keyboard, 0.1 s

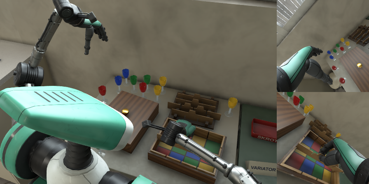R 138 773 580, 10 99 7, 45 -11 88, 0, tips 16 39 124, 23 53 125, 7 53 126, -10 43 56, -22 42 51. L -187 485 840, 0 100 1, -52 0 -85, 96, tips 15 12 123, 21 -106 124, 4 -106 125, -13 -107 122, -28 -104 102. Base. Camera 880, -2 66 75, 100 4 0

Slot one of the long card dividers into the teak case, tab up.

R> f10
